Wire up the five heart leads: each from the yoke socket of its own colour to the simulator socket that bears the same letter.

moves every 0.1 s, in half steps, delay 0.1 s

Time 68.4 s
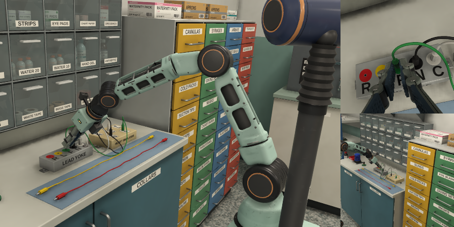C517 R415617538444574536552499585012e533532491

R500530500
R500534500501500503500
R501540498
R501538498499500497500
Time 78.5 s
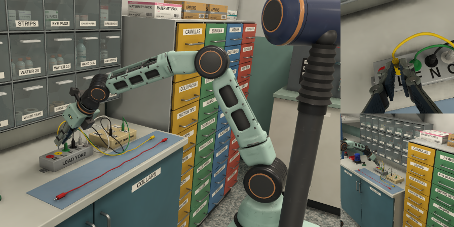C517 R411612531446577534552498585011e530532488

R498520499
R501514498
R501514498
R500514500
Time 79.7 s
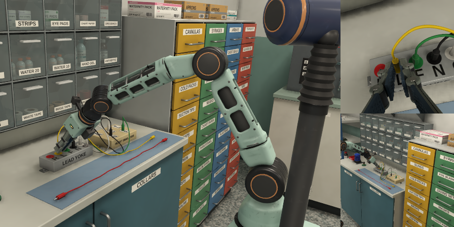C517 R411620530443574536552498585011e528533486

hold
R500524500495500491500
R500510500494500489500
R500502500
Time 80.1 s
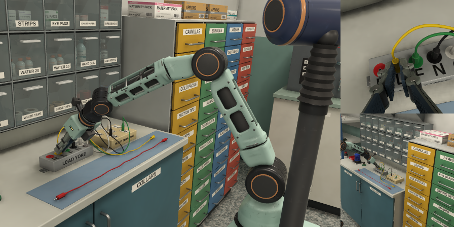C517 R411620530443574537553498585011e527533485

R500496500496500494500
R500494500
hold
hold
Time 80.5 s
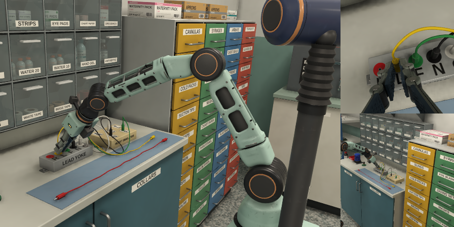C517 R411620530447577535553498585011e527534487

R500498500500500500512
R504494497
R522474486
R541444473
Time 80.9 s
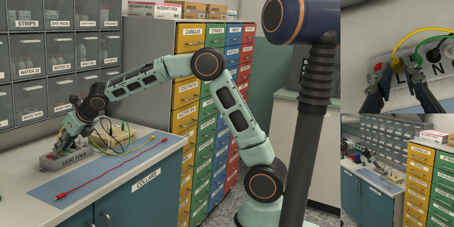C517 R411618530447577535553498585023e527533487

R557418463503498499500
R565410460509494495500
R574414475523486484500
R577428496537478473511
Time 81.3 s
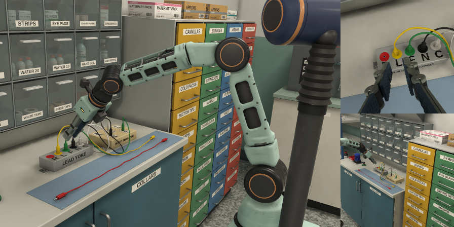C517 R422603523446576536551495586024e542525480

R579454528543474465500
R580476560546472460516
R574494577544472454500
R571500580541472451500
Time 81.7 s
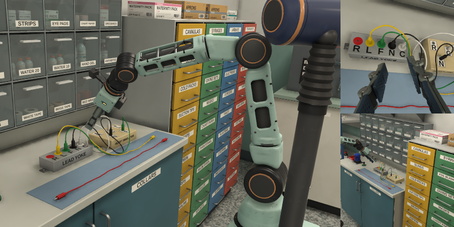C517 R440592528456574550528458586040e553521474

R568504581537474449500
R566506582534476447500
R562508580528476445500
R562510580525476443500
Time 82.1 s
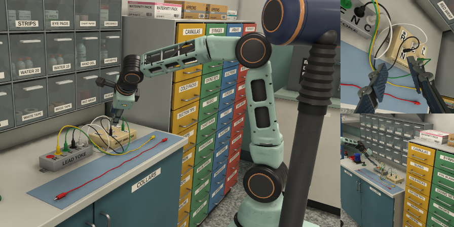C517 R455592546472572564490432572040e555521475

R560512579519478440500
R560516579515478439500
R556522579512478437500
R554528578507478437500
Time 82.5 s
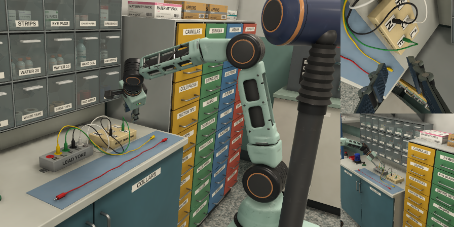C517 R470596566495569572442439554040e550522480

R548538578502480435500
R544544576499480436500
R538554571495482440500e455534558
R536560565492484447500
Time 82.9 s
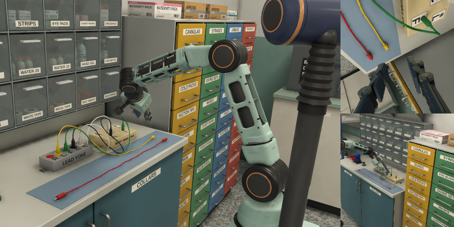C517 R480604583517566573413475542040e541527490

R526562557491488463500
R518554542494494480500
R513540528499498493500
R509530518501498498500
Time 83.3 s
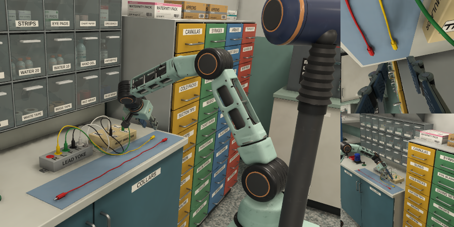C517 R485617594528565571407500537040e533535501

R503514508
hold
hold
hold
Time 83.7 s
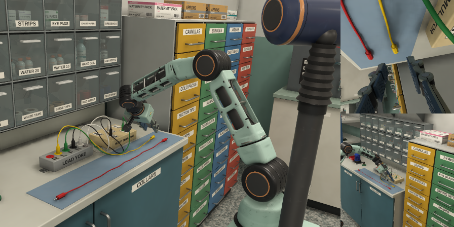C517 R486619596528564572407500536040e532536502

hold
R505510509500500500489
R509522519500502500481
R509530522
R506530516
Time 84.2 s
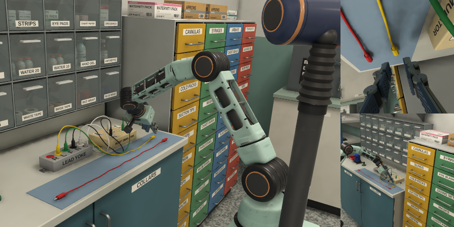C517 R487623599528564571407500537021e531538504

R505528509
R504526506
R501518503
R500512500
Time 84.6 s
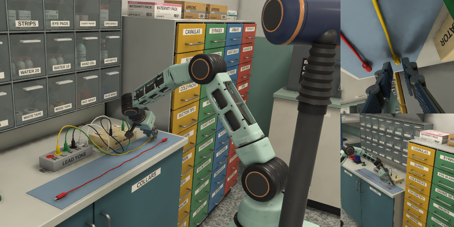C517 R488628601529564571407500537021e529540506

R500506500
hold
hold
R500500500500500500479
hold
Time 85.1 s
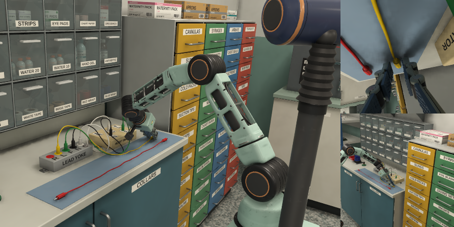C517 R488630601528564571407500537021e529540507

hold
hold
hold
hold
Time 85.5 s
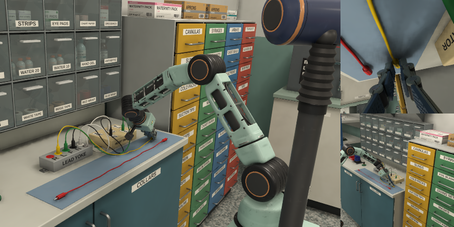C517 R488630601528564571407500537012e529540507

hold
hold
R497466501501502507500
R495432502505506518500
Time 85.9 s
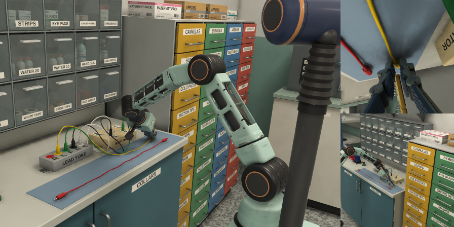C517 R488629601528564571407499537012e529540507

R496424500508510535500
R492436503511514552500
R489444504508516559500
R485448504504518562500
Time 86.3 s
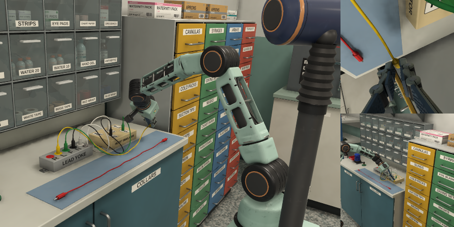C517 R486614601514566574416469544012e537533501

R480452506500520562500
R477454507496520560500
R472458509492518560500
R469458510487520560500
